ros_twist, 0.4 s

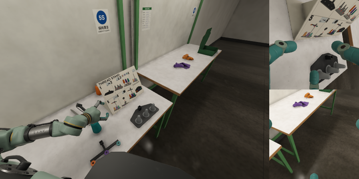R 461 -472 491, 94 -3 -34, -20 -86 -47, 142, tips 0 -82 147, 71 41 147, -71 41 147. L 438 328 208, 81 3 -58, 58 2 81, 66, tips 0 41 147, 35 -20 147, -36 -20 147. Base. Head 15 40. Camera 105 21 723, 74 20 -65, 26 -97 0

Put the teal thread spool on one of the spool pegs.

right_twist: {linear: {x: 0.000, y: 0.000, z: 0.000}, angular: {x: 0.00, y: 0.00, z: 0.00}}
right_gripper: {position: 0.142}
right_thumb: {thumb_x: 0.000, thumb_y: 0.000, thumb_z: 0.000}
right_index: {index_x: 0.000, index_y: 0.000, index_z: 0.000}
right_middle: {middle_x: 0.000, middle_y: 0.000, middle_z: 0.000}
left_twist: {linear: {x: -0.061, y: 0.093, z: -0.063}, angular: {x: -0.01, y: -0.02, z: 0.32}}
left_gripper: {position: 0.066}
left_thumb: {thumb_x: 0.000, thumb_y: 0.000, thumb_z: 0.000}
left_index: {index_x: 0.000, index_y: 0.000, index_z: 0.000}
left_middle: {middle_x: 0.000, middle_y: 0.000, middle_z: 0.000}
cmd_vel: {linear: {x: 0.000, y: 0.000}, angular: {z: 0.000}}
head: {pan: 0.00, tilt: 0.00}
